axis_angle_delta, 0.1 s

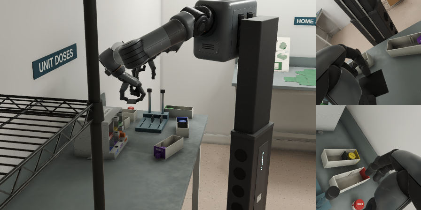R 516 -33 221, 1 -1 -100, 58 82 0, 72, tips 17 3 124, 28 91 125, 6 91 124, -13 40 67. L 362 253 193, 0 -1 -100, 78 62 0, 22, tips 17 -20 108, 26 -71 110, 6 -44 66, -13 -41 58. Base. Camera -805 1634 771, 57 -76 -31, -80 -60 0

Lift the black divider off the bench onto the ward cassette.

right position: 0.0 0.0 0.0; gripper: 7.2; thumb: 0.0 0.0 0.0; index: 0.0 0.1 0.0; middle: 0.0 0.1 0.0; ring: 0.0 0.0 0.0
left position: 2.0 3.8 0.6; rotation: 0.14 -0.01 -0.99 3.5; gripper: 0.7; thumb: 0.1 -0.4 -0.1; index: 0.0 0.5 -0.1; middle: 0.0 0.0 0.0; ring: 0.0 0.0 0.0
base: 0.0 0.0 0.0
